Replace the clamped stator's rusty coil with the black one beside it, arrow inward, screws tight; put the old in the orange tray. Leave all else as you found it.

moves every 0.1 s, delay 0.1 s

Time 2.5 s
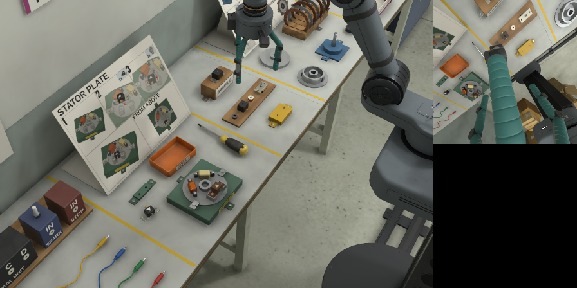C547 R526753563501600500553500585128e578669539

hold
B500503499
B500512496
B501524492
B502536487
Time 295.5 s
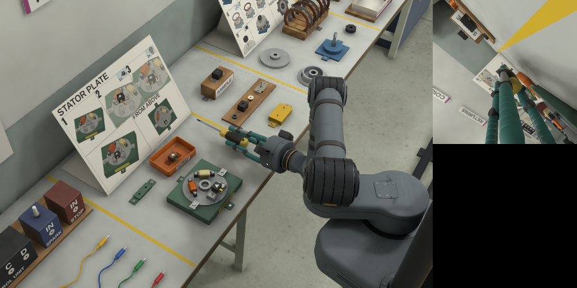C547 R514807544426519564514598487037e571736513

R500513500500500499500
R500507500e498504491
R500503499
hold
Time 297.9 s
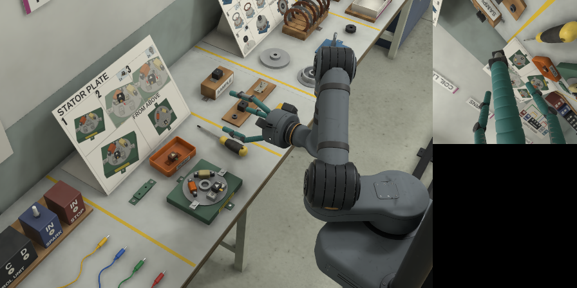C547 R514775544426521564516598486119e569701504

hold
hold
hold
hold
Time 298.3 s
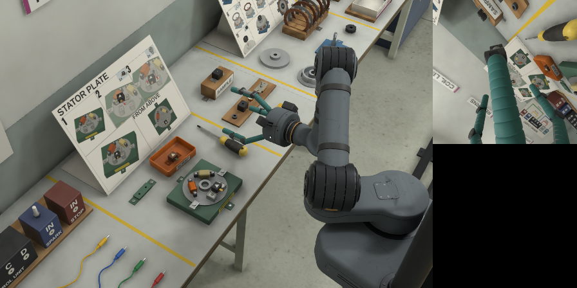C547 R514775545426520564515598487128e570701504

hold
hold
hold
hold
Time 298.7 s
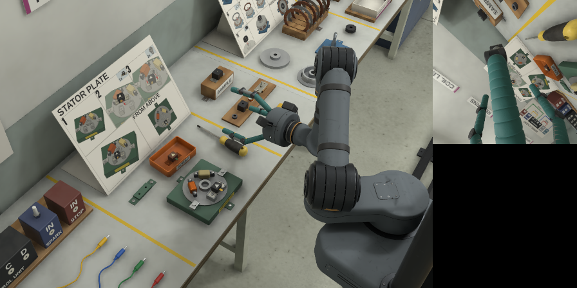C547 R514775545426520564515598487128e570701504

hold
hold
hold
hold
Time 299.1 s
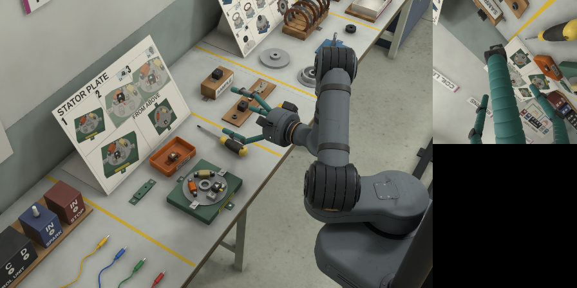C547 R514775545426520564515598487128e570701504

done
